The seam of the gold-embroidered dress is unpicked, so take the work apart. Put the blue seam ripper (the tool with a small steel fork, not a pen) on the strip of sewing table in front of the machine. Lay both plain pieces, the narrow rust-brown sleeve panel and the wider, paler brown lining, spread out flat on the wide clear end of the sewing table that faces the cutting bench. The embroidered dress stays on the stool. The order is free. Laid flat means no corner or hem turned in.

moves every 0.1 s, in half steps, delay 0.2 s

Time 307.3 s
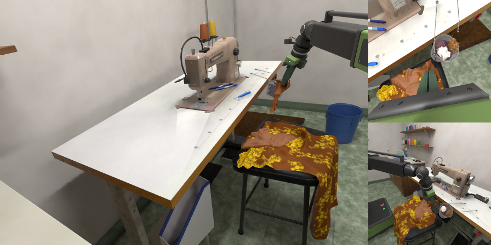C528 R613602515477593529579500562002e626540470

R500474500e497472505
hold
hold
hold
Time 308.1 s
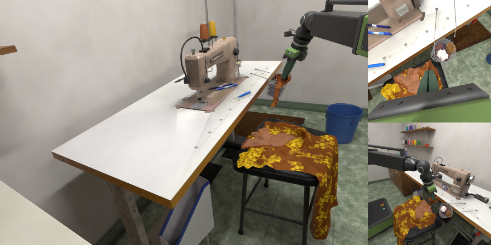C528 R613596515478593528579500562002e626534471

hold
hold
R491500487500494500500
R480502469500488498500
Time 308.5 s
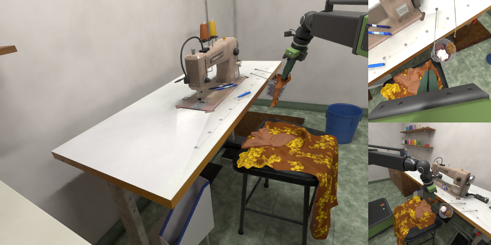C528 R613596515478593528579500562002e626534471

R463502438499476496500
R447504411497466495500
R438506394495460495500
R434506387495456495500
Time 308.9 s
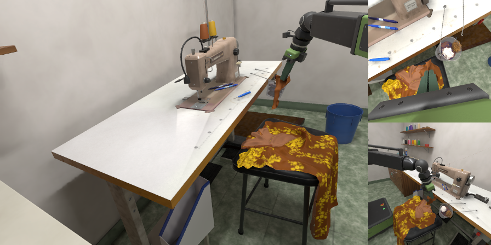C528 R608597507477594525571499570002e622534465

R434504385495456495500
R433504383495454497500
R433502383495454497500
R432502385496454499500
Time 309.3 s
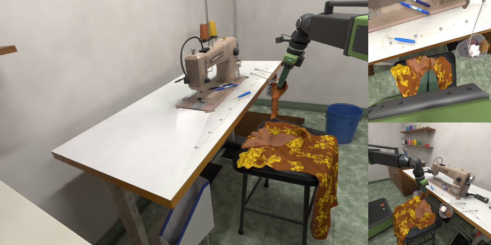C528 R597598487475595517551498586002e614534451

R430502388498456498500
R428502388497456496500
R424502389499454496500
R420504390499454494500
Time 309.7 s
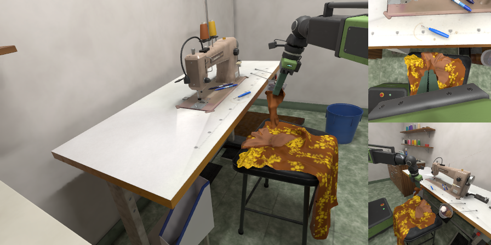C528 R585598468473596509527499596002e605534437

R421504392499454494500
R419504392499454494500
R419502392499454496500
R419502392499454496500
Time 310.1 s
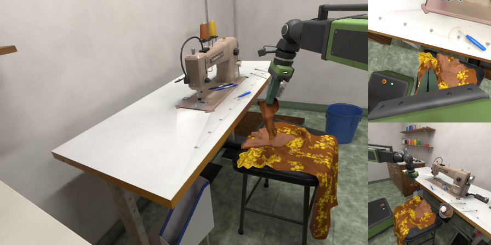C528 R572599449475597502500498600002e593534424

R419502392499454496500
R419502392497454496500
R415500393497456496500
R411500396500456498500
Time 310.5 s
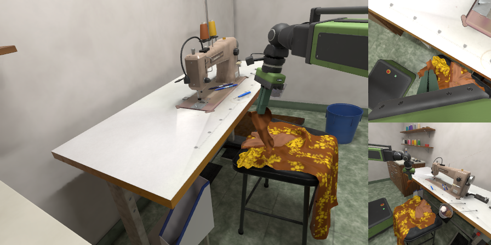C528 R558599431479598495473499596002e580534410

R408502396502456498500
R404502397502456498500
R402502399502456498500
R401500402499458496500
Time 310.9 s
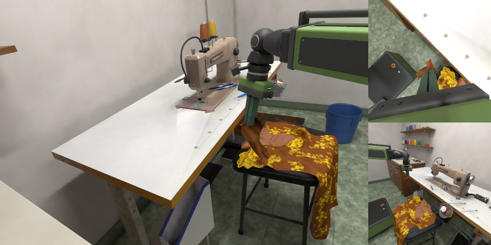C528 R542600413483598491449499586002e565534397

R401500402499458496500
R402500401500460498500
R410500406500464500500
R417500411500472500500
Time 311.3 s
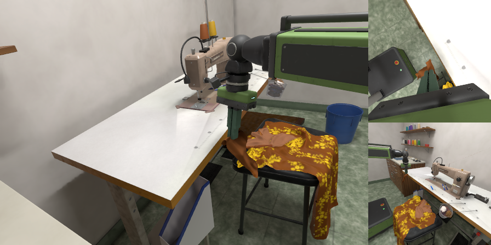C528 R526600396488599488430500571002e549534385

R422500416500478500500
R424500419500482502500
R427500423498484502500
R426500429498486502500
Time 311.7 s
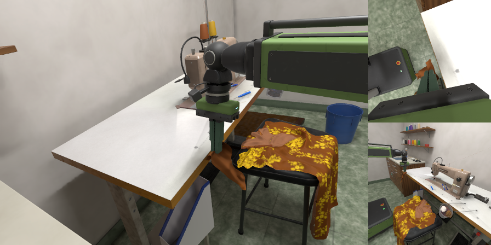C528 R512600382491599487420500560002e537534373

R426500446498488500500
R425500464
R426498486
R425498503
